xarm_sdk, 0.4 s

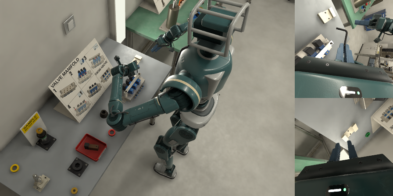R 394 -230 130, 48 26 -84, 34 83 45, 24. L 401 -9 174, -10 -81 -58, -64 -40 66, 5. Base. Camera -90 896 1419, 22 -50 -84, -87 -49 7
right.set_servo_cartesian([394.4, -230.1, 129.9, 151.8, 18.2, 148.2])
right.set_gripper_position(182)
left.set_servo_cartesian([401.0, -9.4, 174.3, 131.3, -28.7, -29.6])
left.set_gripper_position(37)
base.move(0.0, 0.0, 0.0)

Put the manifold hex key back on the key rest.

right.set_servo_cartesian([396.1, -303.4, 77.0, 157.0, 24.4, 155.1])
left.set_servo_cartesian([446.9, -93.4, 135.2, 156.2, -38.6, -57.7])
left.set_gripper_position(0)
